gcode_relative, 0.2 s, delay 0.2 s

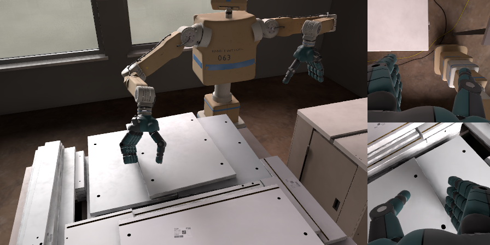R 595 -598 883, 58 -17 -79, -46 -88 -15, 98, tips 0 -64 180, 43 60 183, 14 60 183, -14 60 183, -43 60 183. L 296 336 992, 0 1 -100, 0 -100 -1, 156, tips 0 97 180, 43 -93 183, 14 -93 183, -14 -93 183, -43 -93 183. Camera 1590 -705 1683, -81 23 -54, 28 96 -1

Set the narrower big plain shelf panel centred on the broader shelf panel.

T1 G91 G1 X-3.7 Y17.6 Z-0.6 A0.6 B1.2 C1.6 S96.5
T2 G91 G1 X0.6 Y-1.2 Z0.1
